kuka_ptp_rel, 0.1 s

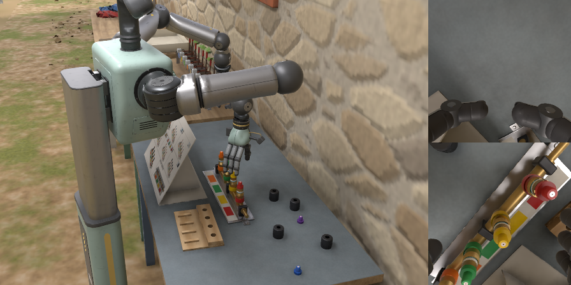R joints 99 22 -112 118 -71 2 -29, 406 -81 164, -4 -3 -100, -84 -54 5, 113, tips 0 -66 145, 23 65 147, 0 64 147, -23 64 147. L joints 112 47 -129 93 -66 13 -96, 559 346 199, 1 0 -100, 63 -77 1, 20, tips 0 20 129, 23 -102 129, 0 -18 130, -23 -102 129. Torso joints 857. Base. Camera -346 -1374 1006, 40 80 -45, 89 -45 0

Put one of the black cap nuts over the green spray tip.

R: PTP_REL {A1 0.60, A2 1.56, A3 -1.29, A4 -1.79, A5 0.90, A6 0.55, A7 -3.92}
R: GRIP(96.9)
R: SET_thumb({thumb_x 0.0, thumb_y 0.9, thumb_z 0.1})
R: SET_index({index_x 0.0, index_y -3.4, index_z 0.0})
R: SET_middle({middle_x 0.0, middle_y -3.8, middle_z 0.0})
R: SET_ring({ring_x 0.0, ring_y -3.8, ring_z 0.0})
L: GRIP(20.2)
